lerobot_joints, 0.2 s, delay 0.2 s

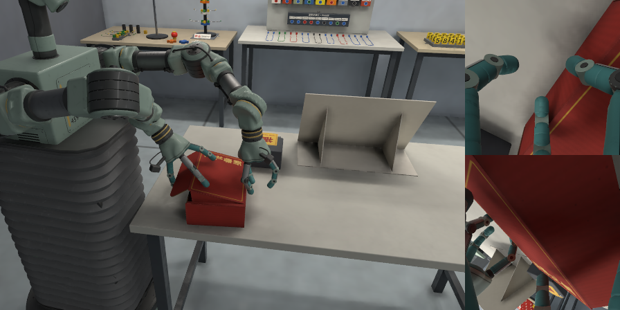R joints 109 13 -121 129 -154 86 155, 471 -26 882, 59 8 -81, -52 80 -30, 142, tips 0 -82 147, 74 42 145, -71 41 147. L joints 99 3 -119 57 -90 73 -83, 646 11 854, 15 -9 -98, -38 -93 3, 56, tips 0 36 147, 32 -18 147, -30 -19 147. Torso joints 295. Base. Camera 761 -867 1469, -19 84 -50, 98 22 1
{"right_j1.pos": 109.0, "right_j2.pos": 13.2, "right_j3.pos": -121.0, "right_j4.pos": 129.4, "right_j5.pos": -153.9, "right_j6.pos": 85.9, "right_j7.pos": 154.9, "right_grip.pos": 100, "right_thumb_x.pos": 0.0, "right_thumb_y.pos": -82.4, "right_thumb_z.pos": 146.5, "right_index_x.pos": 74.3, "right_index_y.pos": 42.3, "right_index_z.pos": 144.9, "right_middle_x.pos": -70.7, "right_middle_y.pos": 40.8, "right_middle_z.pos": 146.7, "left_j1.pos": 99.1, "left_j2.pos": 3.5, "left_j3.pos": -118.6, "left_j4.pos": 57.3, "left_j5.pos": -90.4, "left_j6.pos": 73.3, "left_j7.pos": -83.3, "left_grip.pos": 40, "left_thumb_x.pos": 0.0, "left_thumb_y.pos": 36.3, "left_thumb_z.pos": 146.6, "left_index_x.pos": 31.6, "left_index_y.pos": -18.4, "left_index_z.pos": 146.8, "left_middle_x.pos": -30.2, "left_middle_y.pos": -18.6, "left_middle_z.pos": 146.6, "t1.pos": 294.7, "forward.pos": 0.0, "left.pos": 0.0, "turn_left.pos": 0.0}

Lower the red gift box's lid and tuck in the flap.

{"right_j1.pos": 108.8, "right_j2.pos": 13.2, "right_j3.pos": -121.2, "right_j4.pos": 128.9, "right_j5.pos": -154.9, "right_j6.pos": 85.9, "right_j7.pos": 154.9, "right_grip.pos": 95, "right_thumb_x.pos": 0.0, "right_thumb_y.pos": -82.1, "right_thumb_z.pos": 146.6, "right_index_x.pos": 67.8, "right_index_y.pos": 39.7, "right_index_z.pos": 147.7, "right_middle_x.pos": -70.7, "right_middle_y.pos": 40.7, "right_middle_z.pos": 146.8, "left_j1.pos": 99.1, "left_j2.pos": 3.5, "left_j3.pos": -118.6, "left_j4.pos": 57.5, "left_j5.pos": -90.4, "left_j6.pos": 73.3, "left_j7.pos": -83.0, "left_grip.pos": 40, "left_thumb_x.pos": 0.0, "left_thumb_y.pos": 36.7, "left_thumb_z.pos": 146.8, "left_index_x.pos": 31.8, "left_index_y.pos": -18.6, "left_index_z.pos": 146.8, "left_middle_x.pos": -32.6, "left_middle_y.pos": -17.2, "left_middle_z.pos": 146.7, "t1.pos": 294.7, "forward.pos": 0.1, "left.pos": 0.0, "turn_left.pos": 0.0}
